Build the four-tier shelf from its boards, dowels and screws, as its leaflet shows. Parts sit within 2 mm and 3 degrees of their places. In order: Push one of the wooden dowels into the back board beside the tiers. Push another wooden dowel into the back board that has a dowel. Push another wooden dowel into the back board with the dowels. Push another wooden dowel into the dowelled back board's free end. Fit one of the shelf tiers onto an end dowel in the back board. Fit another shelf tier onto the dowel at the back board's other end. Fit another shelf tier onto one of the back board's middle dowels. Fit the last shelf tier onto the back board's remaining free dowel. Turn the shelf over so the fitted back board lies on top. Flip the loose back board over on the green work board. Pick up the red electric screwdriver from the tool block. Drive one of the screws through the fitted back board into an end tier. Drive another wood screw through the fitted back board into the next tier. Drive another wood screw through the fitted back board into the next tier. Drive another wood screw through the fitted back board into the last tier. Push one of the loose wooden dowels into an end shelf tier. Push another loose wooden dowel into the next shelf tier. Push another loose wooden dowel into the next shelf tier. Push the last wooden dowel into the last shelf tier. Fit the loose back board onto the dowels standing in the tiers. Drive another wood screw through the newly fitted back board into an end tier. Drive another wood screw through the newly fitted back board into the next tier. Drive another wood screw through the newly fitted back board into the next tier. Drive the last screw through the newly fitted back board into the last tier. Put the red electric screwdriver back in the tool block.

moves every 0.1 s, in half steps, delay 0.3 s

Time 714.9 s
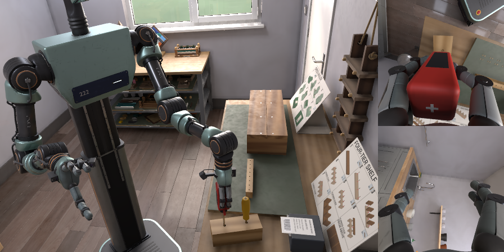C531 R426621379565498424512402512112t500435646i512565647m488564647e335656472 L512698442496600494494506600035t500525643i512472647m488473646e470639512

L503528500
L499518504
L496514505
L496510505
L499508502
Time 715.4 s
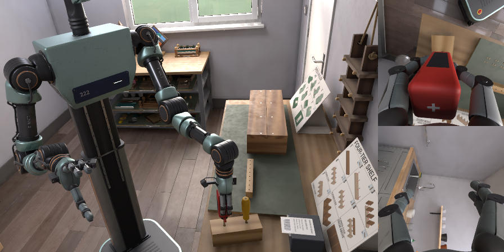C531 R427622378565499424512402512112t500435646i512565647m488564647e335657472 L512708442495600494494505600035t500525644i512472647m488473646e470639512

L502506501
L500506503
hold
L497498503
hold
